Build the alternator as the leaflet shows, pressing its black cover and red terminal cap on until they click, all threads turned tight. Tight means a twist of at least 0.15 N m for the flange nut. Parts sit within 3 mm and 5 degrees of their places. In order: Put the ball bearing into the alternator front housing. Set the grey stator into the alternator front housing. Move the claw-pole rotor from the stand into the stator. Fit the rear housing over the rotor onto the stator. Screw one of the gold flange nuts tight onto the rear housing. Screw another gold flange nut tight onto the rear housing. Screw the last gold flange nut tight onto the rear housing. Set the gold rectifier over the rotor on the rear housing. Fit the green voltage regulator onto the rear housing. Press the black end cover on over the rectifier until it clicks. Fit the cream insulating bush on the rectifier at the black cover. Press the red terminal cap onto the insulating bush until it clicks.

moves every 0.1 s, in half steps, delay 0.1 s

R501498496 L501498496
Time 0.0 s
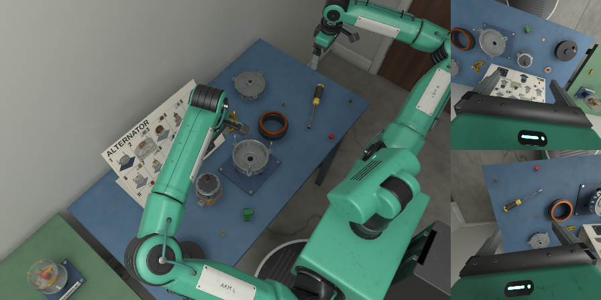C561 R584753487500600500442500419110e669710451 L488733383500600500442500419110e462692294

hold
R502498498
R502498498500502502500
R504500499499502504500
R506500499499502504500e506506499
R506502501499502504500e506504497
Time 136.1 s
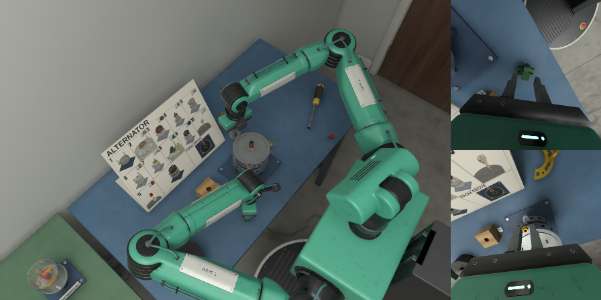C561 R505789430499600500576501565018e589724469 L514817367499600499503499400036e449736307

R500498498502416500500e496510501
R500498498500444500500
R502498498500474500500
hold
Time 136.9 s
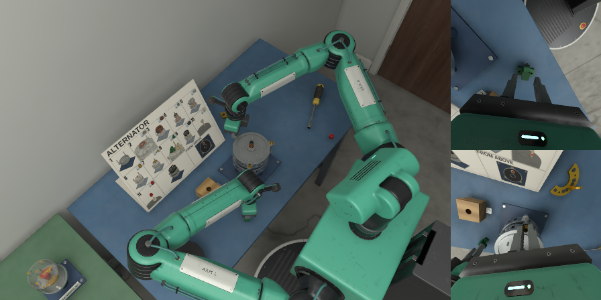C561 R505789430499600500532500595009e589726469 L514817367499600499503499400036e449736307

hold
R500498498500524500500
R500498498500568500500e498490498
R500498498500602500500
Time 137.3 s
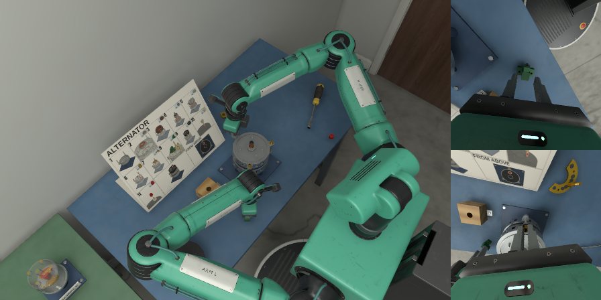C561 R505789430499600500544500590009e589726469 L514817367499600499503499400036e449736307

R500498498500612500500e497486496
R500498500500612500500
R502498500500612500500e497488496
R502498500500612502500
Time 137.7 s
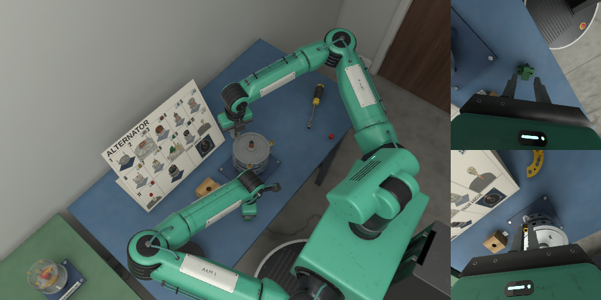C561 R505789430499600500596501530009e589723468 L514817367499600499503499400036e449736307

R502498500500614502500e499486496
R502498500500614500500
R502498500500612500500e495484493
R502498500500612500500
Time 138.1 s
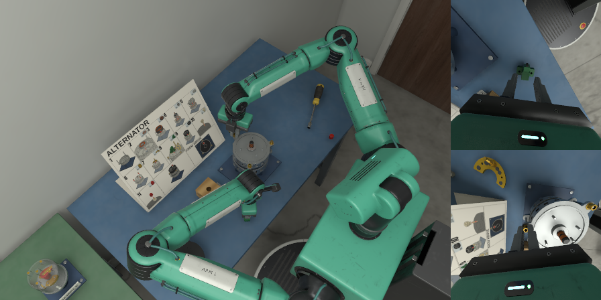C561 R505789430499600500586501449009e589720468 L514817367499600499503499400036e449736307

R502498500500612500500e495484493
R502498500500612500500
R504498501500614500500e497482494
R504498501500614500500
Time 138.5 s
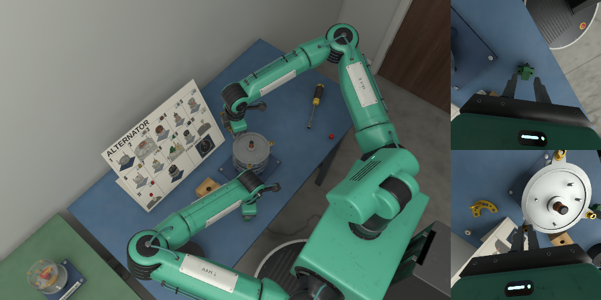C561 R505789430499600500521501402009e589717467 L514817367499600499503499400036e449736307

R504498499500612500500e495480491
R504498499500612500500
R504498499500612500500
R504496499500612500500e495480491
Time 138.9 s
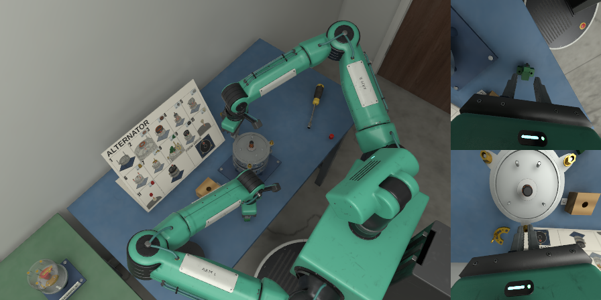C561 R505789430499600501441500419009e589713465 L514817367499600499503499400036e449736307

R504496499500614500500
R504496499500614500500e494476487
R504496499500612502500
R502496498500612502500e494476487
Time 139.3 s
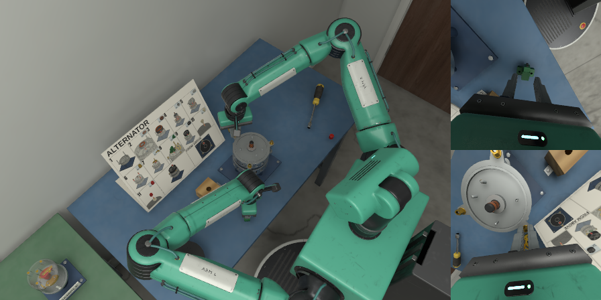C561 R505789430499600501401499489009e588708463 L514817367499600499503499400036e449736307

R502496498500612500500
R502496498500602500500e492476485
R502496498500584500500
R502496498500556500500
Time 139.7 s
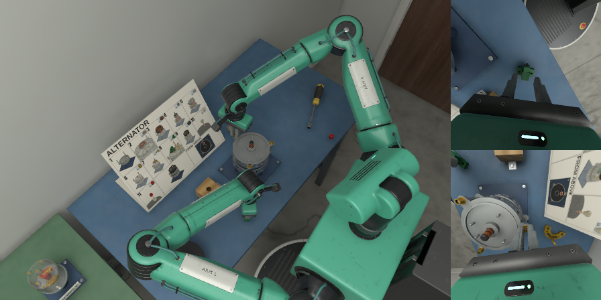C561 R505789430499600501421499562009e587703460 L514817367499600499503499400036e449736307

R502496498500526500500
hold
hold
R502496498500500500510
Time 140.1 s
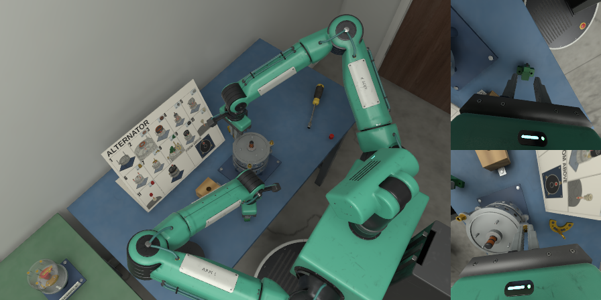C561 R505789430499600501434499575009e587701459 L514817367499600499503499400036e449736307

R502496498500500500509
hold
hold
R500500498502492500500
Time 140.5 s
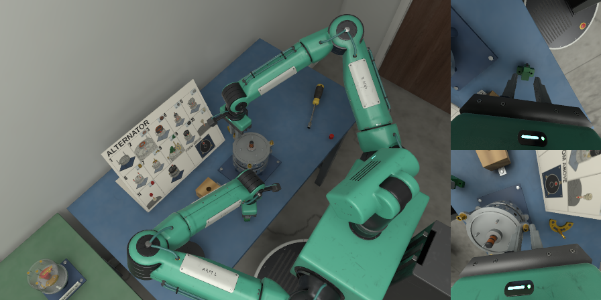C561 R505789430499600500434499575018e587701459 L514817367499600499503499400036e449736307

R500500498502454500500e495512505
R500500498500412500500
R502500498500392500500e500528514
R502498498500388500500
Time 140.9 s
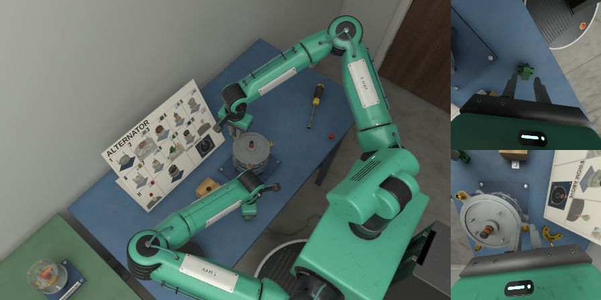C561 R505789430499600501408499540018e588704461 L514817367499600499503499400036e449736307

R500498498500386500500e500526512
R500498498502386498500
R500498498502388498500e497524510
R501498496500388500500
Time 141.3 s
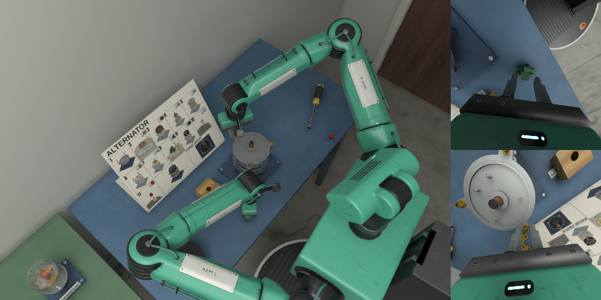C561 R505789430499600501409499459018e588709463 L514817367499600499503499400036e449736307

R503498496500388500500e499522508
R502498498502386500500
R500498498502388498500e497522508
R500500498500388498500e495520505
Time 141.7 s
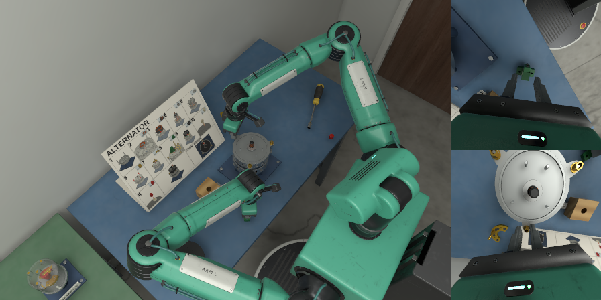C561 R505789430498600501469500405018e589713465 L514817367499600499503499400036e449736307

R500498498500388500500
R500498498500388500500e497518506
R501498496502386500500
R501498496502386500500e496516503
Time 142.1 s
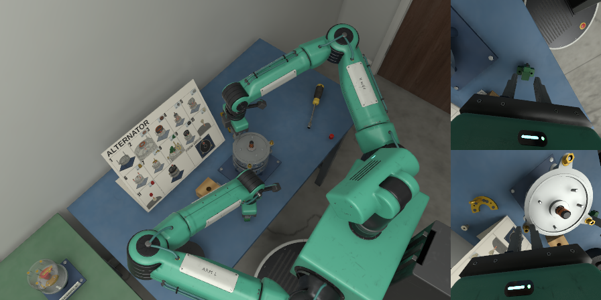C561 R505789430498600500549501413018e590718467 L514817367499600499503499400036e449736307

R503498496500388500500
R502498498500388498500e496516503
R500498498502388500500
R500498498502388500500e497514504
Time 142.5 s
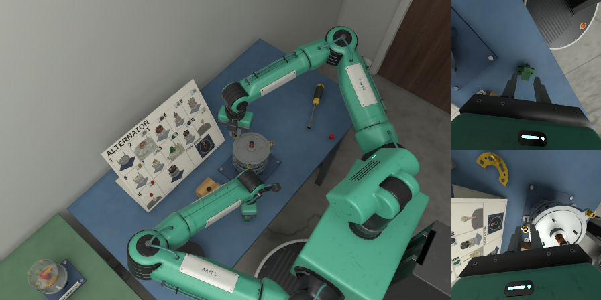C561 R505789430499600500598501478018e589721468 L514817367499600499503499400036e449736307

R500500498500388500500
R500498498500388500500e494514501
R502498498502386500500
R503498496502390500500e496512501
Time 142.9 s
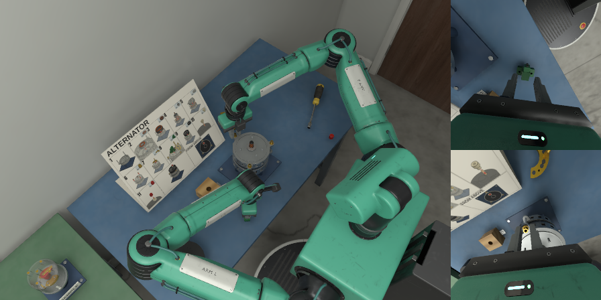C561 R505789430499600500582501557018e589724469 L514817367499600499503499400036e449736307

R500498498500408500500
R500496498500428500500
R500498498500460500500
R503500496500486500500
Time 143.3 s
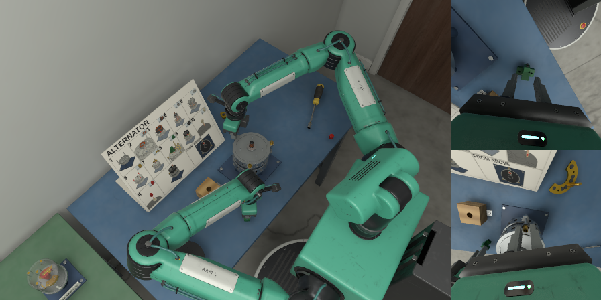C561 R505789430499600500534500594018e589727469 L514817367499600499503499400036e449736307

R501498496
R500498498502500500482
hold
hold
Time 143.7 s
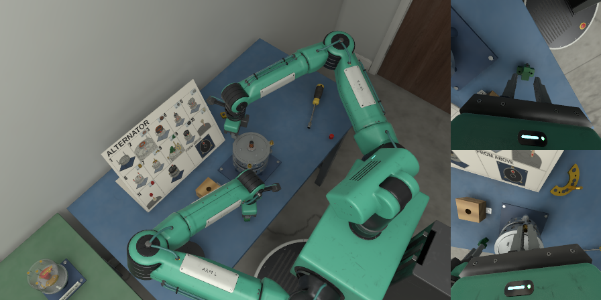C561 R505789430499600501531500595009e589727469 L514817367499600499503499400036e449736307

hold
R500498498500508500500
R500498498500546500500e498490498
R500498498500588500500
R502498498500608500500e500488498
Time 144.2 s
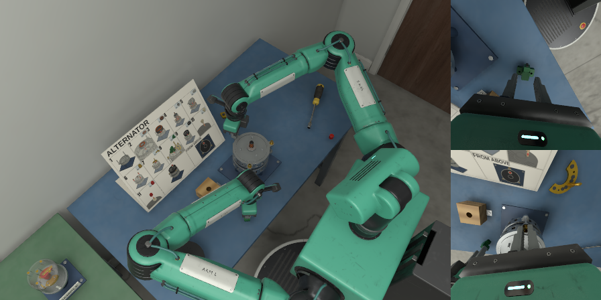C561 R505789430499600500544500590009e589726469 L514817367499600499503499400036e449736307

R502498498500612502500
R502498498500614502500e499486496
R502498498500614500500
R502498498500612500500e497486496
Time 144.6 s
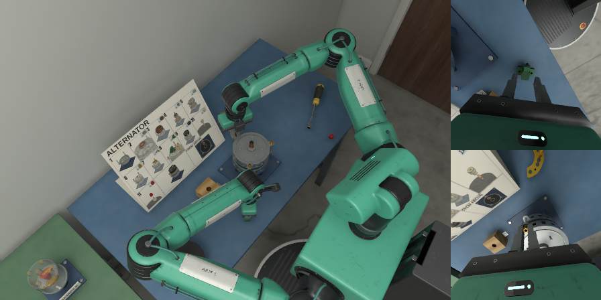C561 R505789430499600500596501529009e589723468 L514817367499600499503499400036e449736307

R502498498500612500500
R502498498500612500500e499484496
R502496500500612500500
R502496500500614500500e501484496
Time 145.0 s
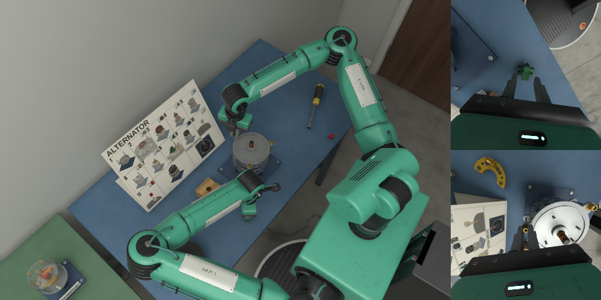C561 R505789430499600500586501449009e589720468 L514817367499600499503499400036e449736307

R502496498500614502500
R502496498500612502500e497482494
R502496498500612500500
R502496498500612500500e495480491
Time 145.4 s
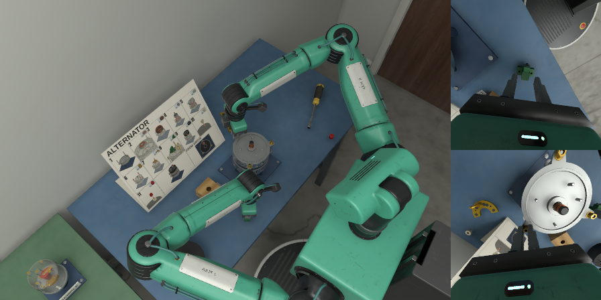C561 R505789430498600501520501402009e589717467 L514817367499600499503499400036e449736307

R502496498500614500500
R504496499500614500500e495480491
R504496499500612502500
R504496499500612502500e495478489
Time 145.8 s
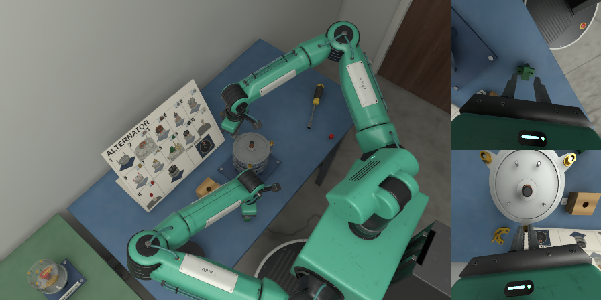C561 R505789430499600501441500419009e589713465 L514817367499600499503499400036e449736307

R502496498500612500500
R502496498498612500500e492476487
R502496498498614500500
R502496498500614500500
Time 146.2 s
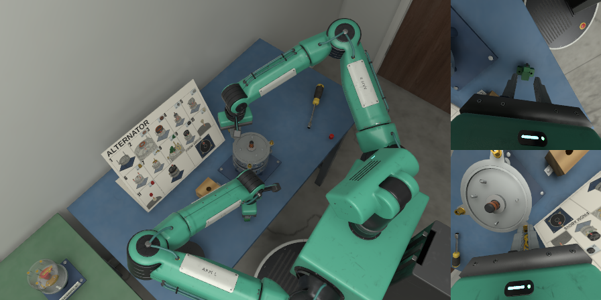C561 R505789430499600501401499489009e588708463 L514817367499600499503499400036e449736307

R502496498500610500500e492476487
R502496498500592500500
R502496500500570500500
R502496500500540500500
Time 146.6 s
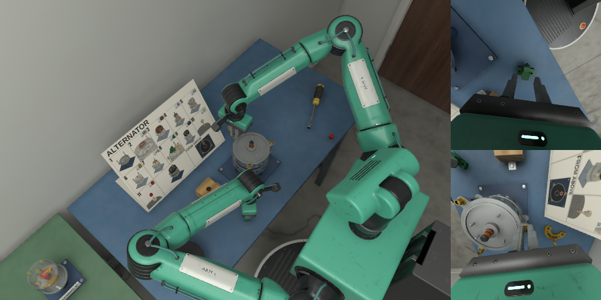C561 R505789430499600501421499562009e587703460 L514817367499600499503499400036e449736307

hold
R502496500502502500500
hold
hold
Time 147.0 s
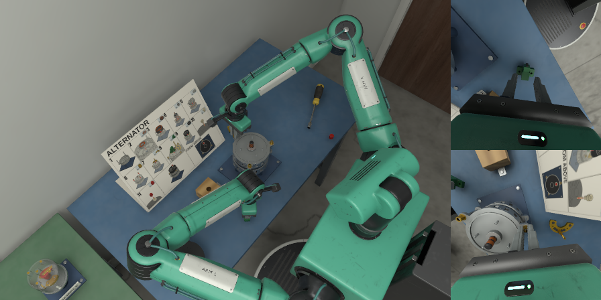C561 R505789430499600500434499575009e587702460 L514817367499600499503499400036e449736307

R502496500502500500510
R502496500502500500509
hold
R502498498500498500500
R501498496500490500500
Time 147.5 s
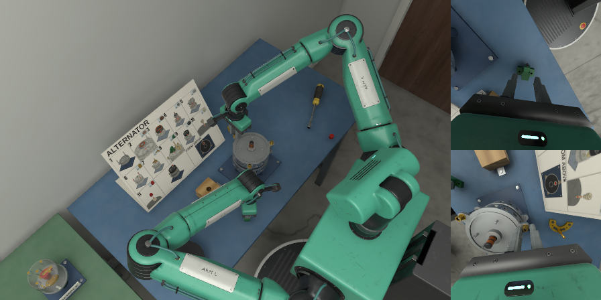C561 R505789430499600501434499575018e587702460 L514817367499600499503499400036e449736307

R501498496500452500500e496510503
R500500498500412500500
R500500498500392500500
R502498498500388500500e500526512
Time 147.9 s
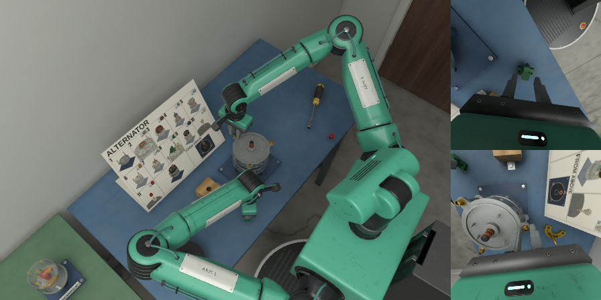C561 R505789430499600501413499549018e588704461 L514817367499600499503499400036e449736307

R500498498502388500500
R501498496502388498500
R501498496502388498500e499524510
R502498498500388500500
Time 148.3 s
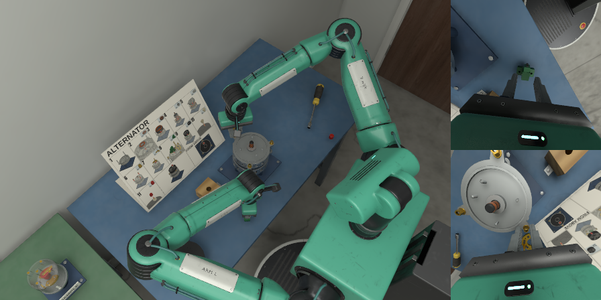C561 R505789430499600501405499469018e588709464 L514817367499600499503499400036e449736307

R502498498500388500500e501522508
R500498498500386498500
R501498496502386498500e495518505
R500498498500388500500
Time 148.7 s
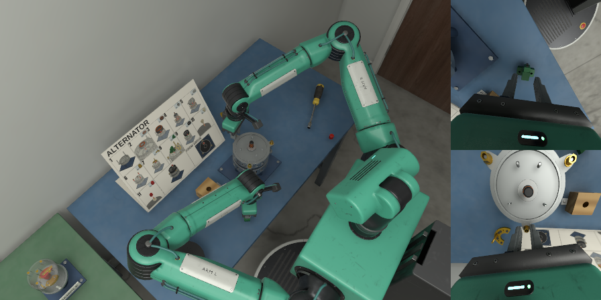C561 R505789430499600501459500409018e589714465 L514817367499600499503499400036e449736307

R500498498500388500500e499518506
R500500498500388500500
R501498496502388500500e494518503
R502498498502388500500
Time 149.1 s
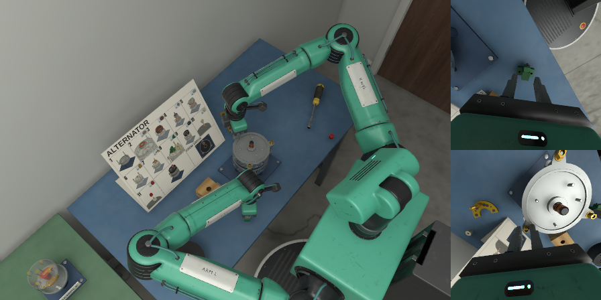C561 R505789430498600500540501408018e589718467 L514817367499600499503499400036e449736307

R502498498502386500500e497516504
R502500498500386498500
R501498496500388498500e494514503
R500498498500388500500
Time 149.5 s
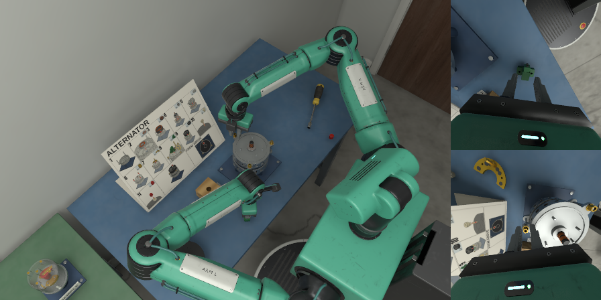C561 R505789430499600500595501468018e589721468 L514817367499600499503499400036e449736307

R500496498502388500500e496510501
R502498498502388500500
R501498496500388500500e496514501
R500500498500390500500
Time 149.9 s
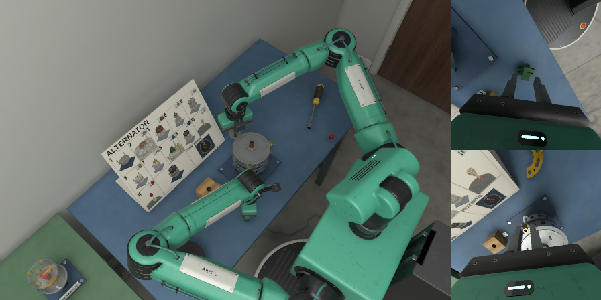C561 R505789430499600500588500548018e589724469 L514817367499600499503499400036e449736307

R500498498500406500500
R502498498500428500500e498508502
R502498498500460500500
hold
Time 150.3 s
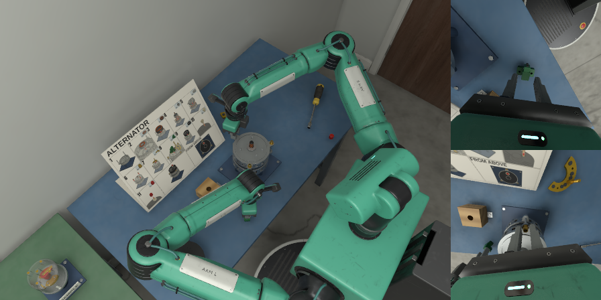C561 R505789430500600500537500593018e589727469 L514817367499600499503499400036e449736307

R501498496
R501498496500500500482
hold
hold
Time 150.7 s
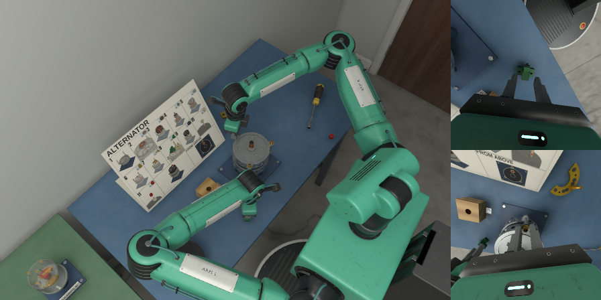C561 R505789430499600500531500595018e589727469 L514817367499600499503499400036e449736307

hold
R500498498502508500500
R500498498502546500500
R500498498500588500500e498490498
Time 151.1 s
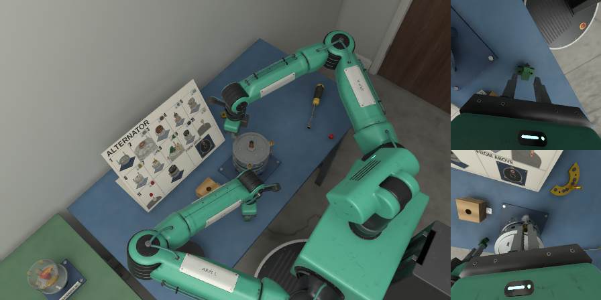C561 R505789430499600500533500594009e589727469 L514817367499600499503499400036e449736307

R500498498500608500500
R500498498500612500500e497486496
R502498498500614502500
R502498500500614502500e499488496
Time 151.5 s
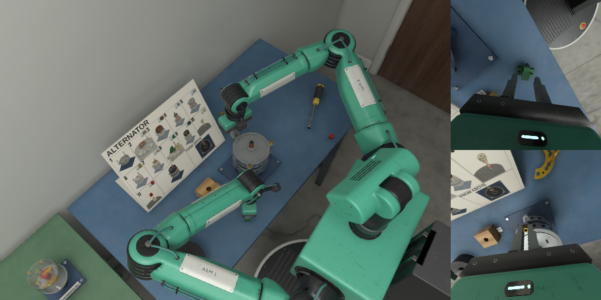C561 R505789430499600500587500549009e589724469 L514817367499600499503499400036e449736307

R502498500500612500500
R502498500500612500500e497486496
R502498500500614500500
R502498500500614500500e499486496
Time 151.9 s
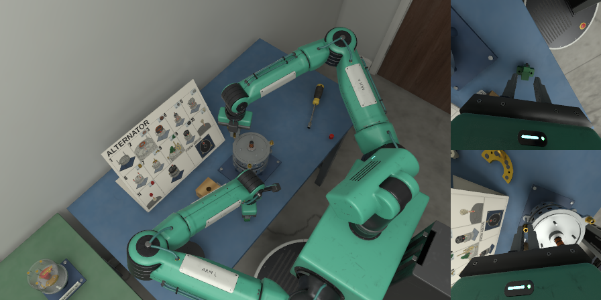C561 R505789430499600500595501468009e589721468 L514817367499600499503499400036e449736307

R502498500500612500500
R502498500500612500500e497482494
R502498500500612500500
R504498499500612500500e497482494
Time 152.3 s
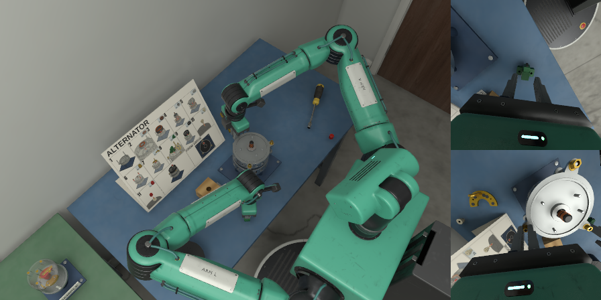C561 R505789430499600500540501408009e589718467 L514817367499600499503499400036e449736307

R504498499500614502500
R504498499500614500500e497482494
R504498499500612500500
R504498499500612500500e493478489
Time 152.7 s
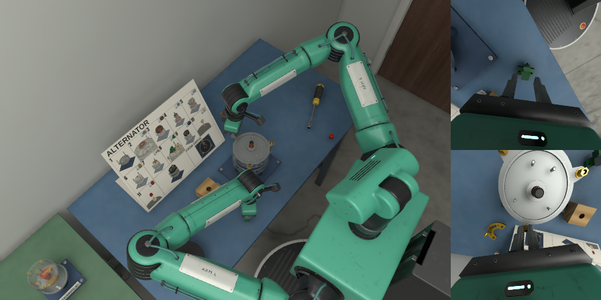C561 R505789430498600501459500409009e589714466 L514817367499600499503499400036e449736307

R504498499500612500500
R504496499500612500500e493480489
R504496499500614500500
R502496498500614500500e493478489
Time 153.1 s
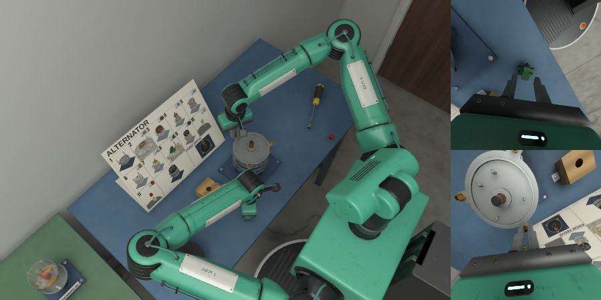C561 R505789430499600501405499468009e588709463 L514817367499600499503499400036e449736307

R502496498500612502500
R502496498500608502500e494474485
R502496498500594500500
R502496498500572500500
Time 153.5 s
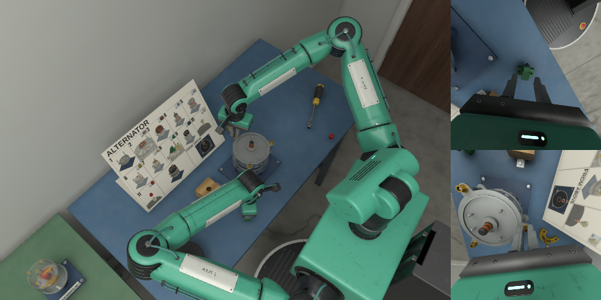C561 R505789430499600501412499548009e588704461 L514817367499600499503499400036e449736307

R502496498500540500500
hold
hold
hold
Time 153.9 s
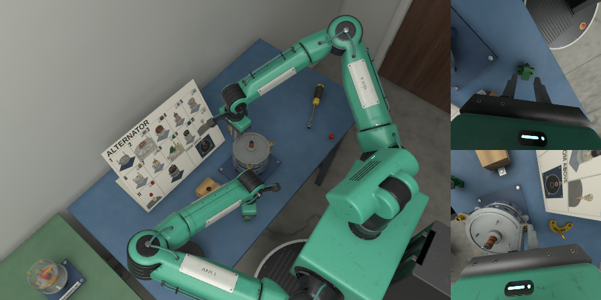C561 R505789430500600501434499575009e587702460 L514817367499600499503499400036e449736307

R502496498500500500510
R502496498500500500509
hold
hold
